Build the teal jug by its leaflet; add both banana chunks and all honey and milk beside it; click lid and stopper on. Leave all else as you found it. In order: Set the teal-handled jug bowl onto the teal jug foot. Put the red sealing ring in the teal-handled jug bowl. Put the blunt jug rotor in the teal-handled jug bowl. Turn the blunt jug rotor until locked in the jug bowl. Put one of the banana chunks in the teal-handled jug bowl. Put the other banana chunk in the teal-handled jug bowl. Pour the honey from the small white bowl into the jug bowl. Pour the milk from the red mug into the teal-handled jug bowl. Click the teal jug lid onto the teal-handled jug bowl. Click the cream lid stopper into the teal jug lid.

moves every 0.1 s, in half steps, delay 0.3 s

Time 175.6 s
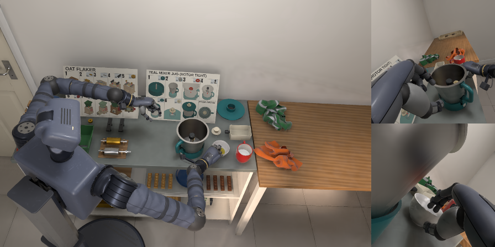C551 R556856480544575549550434556026t515526624i523568626m506567625r490540566l479539560e520806368 L475801496547585475414537465020t515478624i515428625m506457574r490460566l479461560e352771515

hold
Rt500505500i500495500m500496500
Rt500506500i500494500
Ri500494500m500495500
Rt500505500i500494500m500495500
Rt500504500i500494500m500495500
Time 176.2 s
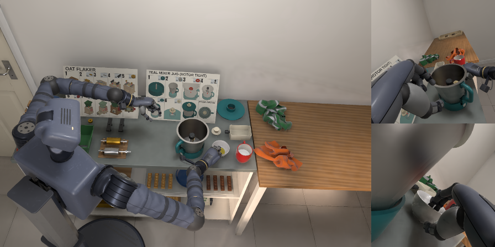C551 R556859480544575549550434556024t515527624i523567626m506566625r490540566l479539560e519807368 L475801496547585475414537465020t515478624i515428625m506457574r490460566l479461560e352771515

Rt500504500i500493499m500495500
Rt500505500i500499499m500495500
Rt500505500m500495500
Rt500505500m500495500
Rt500504499i500498500m500497499
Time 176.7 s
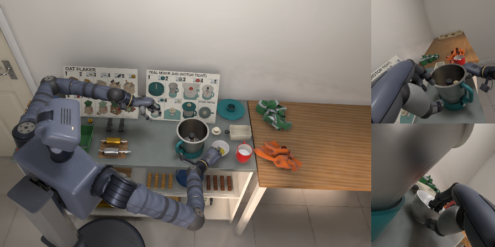C551 R556858480544575549550434556009t515535624i524558626m506559625r490540566l479539560e519807368 L475801496547585475414537465020t515478624i515428625m506457574r490460566l479461560e352771515

Rt501512495i499493498m500493496r500500498l500500498
Rt502521491i498489496m499489493r500500497
Rt503523490i498489496m499488493r500500497l501500497
Ri498489496m499488493r500500497
Rr500500497l501501497
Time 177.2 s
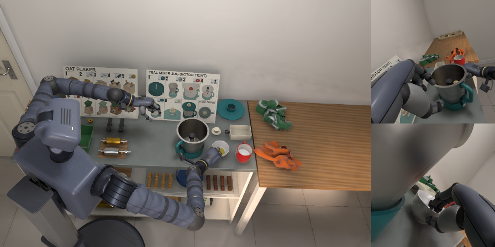C551 R556858480544575549550434556002t515539624i524557625m507556626r490540566l479539559e519807368 L475801496547585475414537465020t515478624i515428625m506457574r490460566l479461560e352771515

Rr500500497
Rt502522490r500500497l500500498
Rr500501497l500500498
R500494500
R500488500
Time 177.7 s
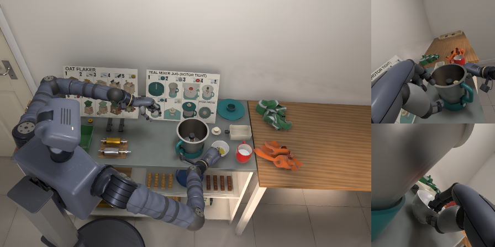C551 R556859480543576549550435556000t516540624i524555625m508555625r490540561l479540555e519807368 L475801496547585475414537465020t515478624i515428625m506457574r490460566l479461560e352771515

R500474500r499501498l500501499
R500458500
R498436499e521464488
R498422499r500501499l500501499
R498414499499498497500
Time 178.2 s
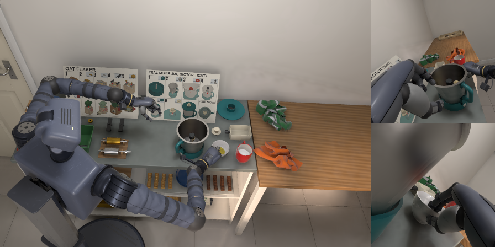C551 R556856480543576549551435556000t515541624i524556625m508555625r490541557l479540552e520806368 L475801496547585475414537465020t515478624i515428625m506457574r490460566l479461560e352771515

R498412499498494495500
R496418498497490492500
R496428498496484489500
R496438498494478486500
R496444498493474483500
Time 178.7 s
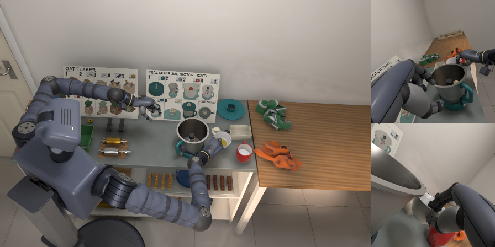C551 R556838480544575549549434557000t516541624i524556625m508555625r490542556l478542551e526795364 L475801496547585475414537465020t515478624i515428625m506457574r490460566l479461560e352771515

R495448497494474481500e509456478
R495448497494472481500
R494448499494472481500
R492448498494472481500
R490450497492472480500
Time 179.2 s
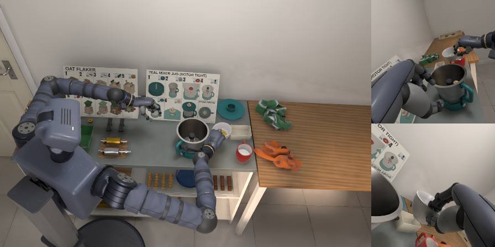C551 R555818480544572554526433569000t516541624i524556625m508555625r490542556l478542551e529784358 L475801496547585475414537465020t515478624i515428625m506457574r490460566l479461560e352771515

R490452497492474480500
R487460496494474481500
R482472496494472481500m498487493r500501500
R482492496494472481500
R484510496494474481500
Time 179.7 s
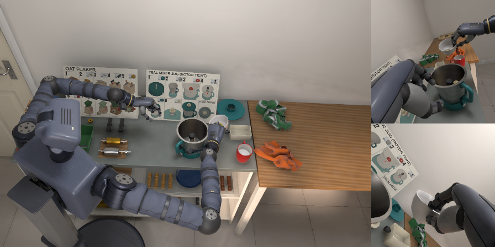C551 R552804480542568560493437577000t515541624i524555625m508555625r490542556l478542551e530773353 L475801496547585475414537465020t515478624i515428625m506457574r490460566l479461560e352771515

R487524498493476483500
R492526498494478486500t503521491i498491496m496486492
R494522499496484491500
R496514498498492495500
R498506499499496497500m501487493
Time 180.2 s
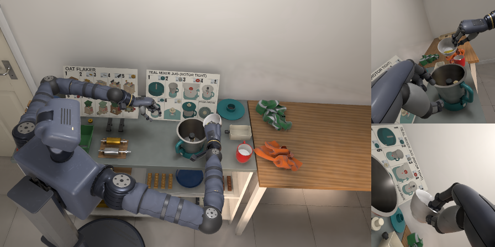C551 R548804479538565565463446576000t515541624i524555625m509555625r490543556l478542551e530768352 L475801496547585475414537465020t515478624i515428625m506457574r490460566l479461560e352771515

hold
hold
hold
hold
hold
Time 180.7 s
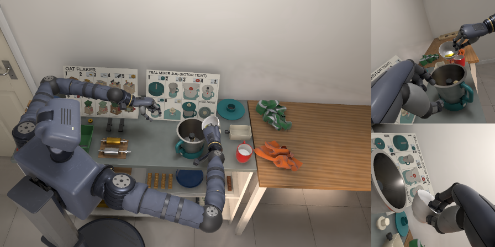C551 R547808479536565567454450574000t515541624i523555625m505556625r490543556l478542551e531768353 L475801496547585475414537465020t515478624i515428625m506457574r490460566l479461560e352771515

R497496501
hold
hold
hold
R496500498500500496500
R495500497501500489500
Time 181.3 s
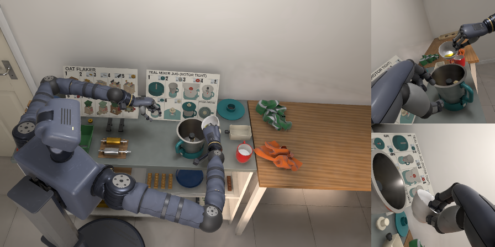C551 R547807479536565567454450574000t515541624i523555625m505556626r490543556l478542551e531768353 L475801496547585475414537465020t515478624i515428625m506457574r490460566l479461560e352771515

R488502496503500481500
R484506496502500474500
R481506497502500470500
R481504497504500466500
R479504496503500463500
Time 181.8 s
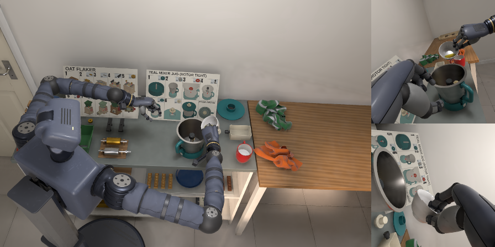C551 R546808479541562567450454573000t515541624i523555625m505556626r490543556l478542551e530770352 L475801496547585475414537465020t515478624i515428625m506457574r490460566l479461560e352771515

R479502496503500463500
R479498498502500465500t502521491m500486492
R480496499502500465500
R480494499503500463500
R479494498503500463500
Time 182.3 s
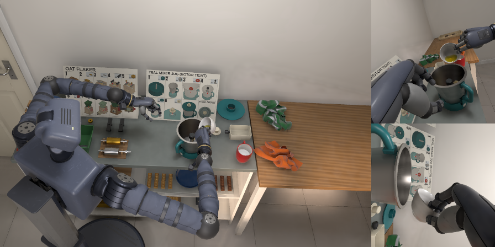C551 R541809478559544568438471573000t515541624i523555625m505556626r490543556l478542551e528776350 L475801496547585475414537465020t515478624i515428625m506457574r490460566l479461560e352771515

R479494501502500465500
R479496501502500465500
R480498499502500465500
R479500498502500465500
R480500499503500463500
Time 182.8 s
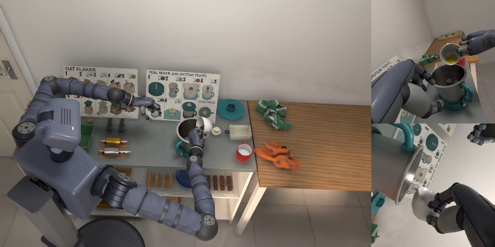C551 R536807478570520568432493573000t515541624i523554624m506556625r490543556l478542551e528779350 L475801496547585475414537465020t515478624i515428625m506457574r490460566l479461560e352771515

R480500499503500463500
R480500499502500465500
R483502498502500465500e501506507
R483504498502500465500i499493498
R484504501503500463500
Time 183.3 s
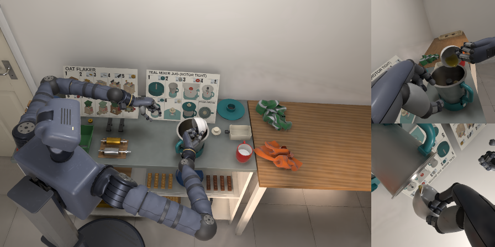C551 R531806477573494568433516573000t515540624i523553624m506555625r490543556l478542551e527783351 L475801496547585475414537465020t515478624i515428625m506457574r490460566l479461560e352771515

R484508501502500465500
R485506499502500465500
R486506497501500462500
R487510498503500463500
R487510500502500465500
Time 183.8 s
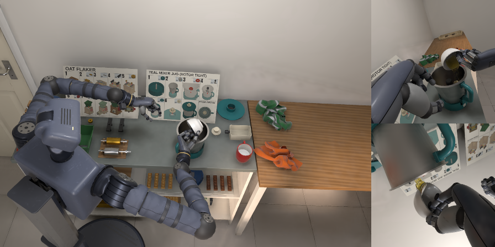C551 R526806477566469568442536573000t515540624i524553625m506555625r490543556l478542551e527787353 L475801496547585475414537465020t515478624i515428625m506457574r490460566l479461560e352771515

R488510501502500465500
R491510500503500468500
R492508498501500471500
R494506499501500480500
R496502500501500489500
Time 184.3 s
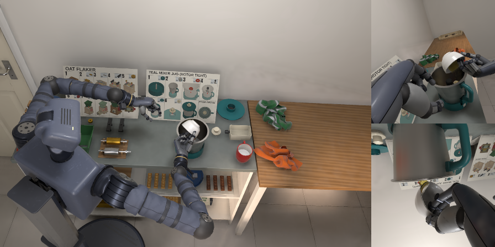C551 R522808477551447568458553574000t515540624i524553625m506554624r490543556l478542551e526791355 L475801496547585475414537465020t515478624i515428625m506457574r490460566l479461560e352771515

R497500501501500494500
Rt502523490i498493497m500488494
hold
hold
hold
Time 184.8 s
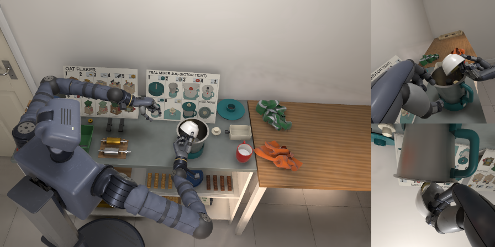C551 R520809477542439567467559574000t515540624i524553625m506554624r490543556l478542551e525793356 L475801496547585475414537465020t515478624i515428625m506457574r490460566l479461560e352771515

hold
hold
hold
hold
hold
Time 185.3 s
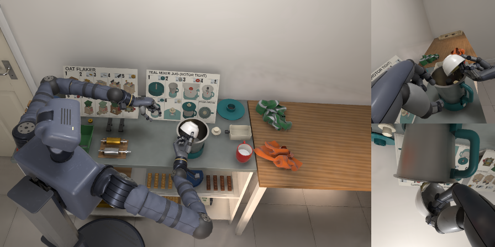C551 R520809477542439567467559574000t515540624i523553624m508554624r490543556l478542551e525793356 L475801496547585475414537465020t515478624i515428625m506457574r490460566l479461560e352771515

hold
hold
hold
hold
hold
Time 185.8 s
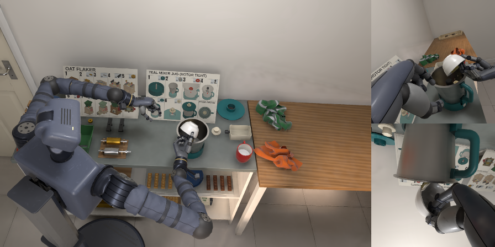C551 R520809477542439567467559574000t515540624i523553624m508554624r490543556l478542551e525793356 L475801496547585475414537465020t515478624i515428625m506457574r490460566l479461560e352771515

hold
hold
hold
hold
hold
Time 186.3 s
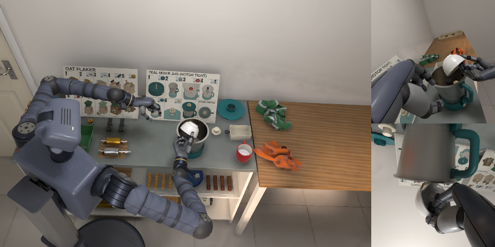C551 R520809477542439567467559574000t515540624i523553624m508554624r490543556l478542551e525793356 L475801496547585475414537465020t515478624i515428625m506457574r490460566l479461560e352771515

hold
hold
hold
hold
hold
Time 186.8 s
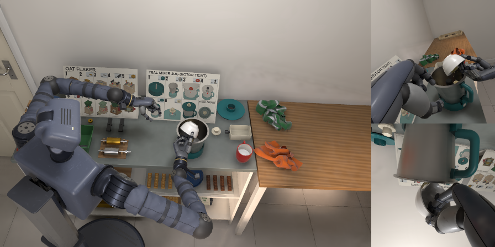C551 R520809477542439567467559574000t515540624i523553624m508554624r490543556l478542551e525793356 L475801496547585475414537465020t515478624i515428625m506457574r490460566l479461560e352771515

hold
hold
hold
Rt503524490i499494498
hold
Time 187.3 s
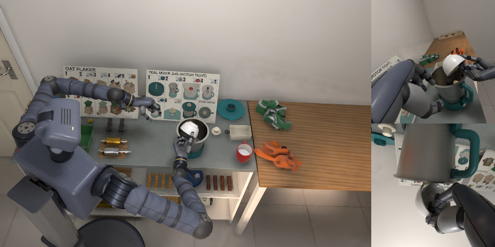C551 R520809477542439567467559574000t515540624i523553624m508554624r490543556l478542551e525793356 L475801496547585475414537465020t515478624i515428625m506457574r490460566l479461560e352771515

hold
hold
hold
hold
hold
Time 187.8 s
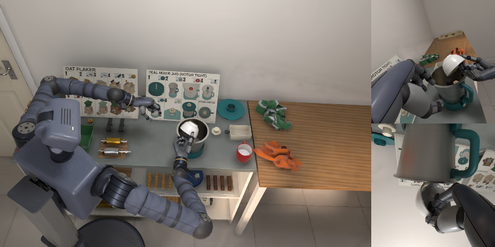C551 R520809477542439567467559574000t516540624i524554625m508554624r490543556l478542551e525793356 L475801496547585475414537465020t515478624i515428625m506457574r490460566l479461560e352771515

hold
hold
hold
hold
hold
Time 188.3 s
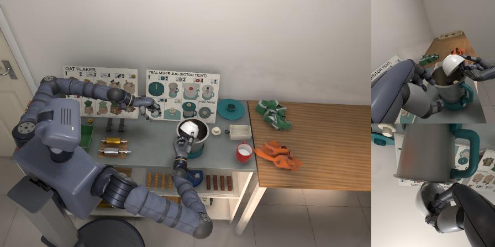C551 R520809477542439567467559574000t516540624i524554625m508554624r490543556l478542551e525793356 L475801496547585475414537465020t515478624i515428625m506457574r490460566l479461560e352771515

hold
hold
hold
hold
hold
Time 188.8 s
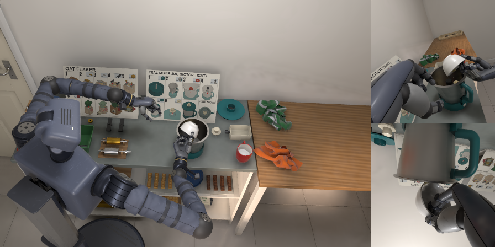C551 R520809477542439567467559574000t516540624i524554625m508554624r490543556l478542551e525793356 L475801496547585475414537465020t515478624i515428625m506457574r490460566l479461560e352771515

hold
hold
hold
Rt503524489m497489495
hold
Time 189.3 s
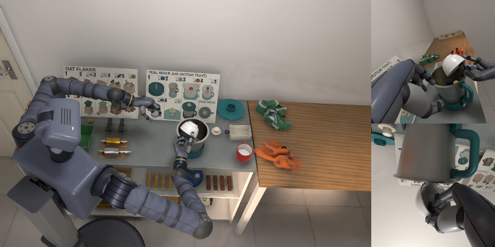C551 R520809477542439567467559574000t516540624i524554625m508554624r490543556l478542551e525793356 L475801496547585475414537465020t515478624i515428625m506457574r490460566l479461560e352771515

hold
Rm500490496
hold
hold
hold
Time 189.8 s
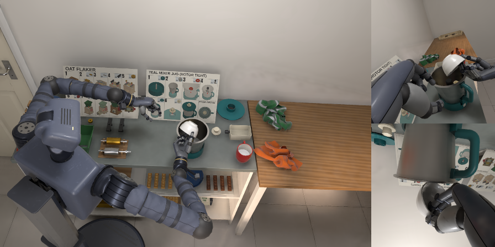C551 R520809477542439567467559574000t516540624i524554625m505554625r490543556l478542551e525793356 L475801496547585475414537465020t515478624i515428625m506457574r490460566l479461560e352771515

hold
hold
hold
hold
hold
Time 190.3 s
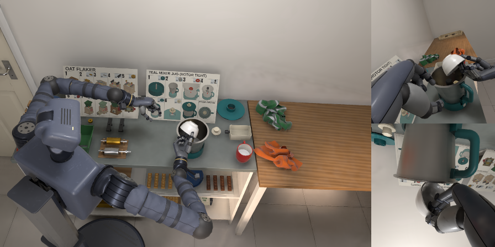C551 R520809477542439567467559574000t516540624i524554625m507555625r490543556l478542551e525793356 L475801496547585475414537465020t515478624i515428625m506457574r490460566l479461560e352771515

hold
hold
hold
hold
hold
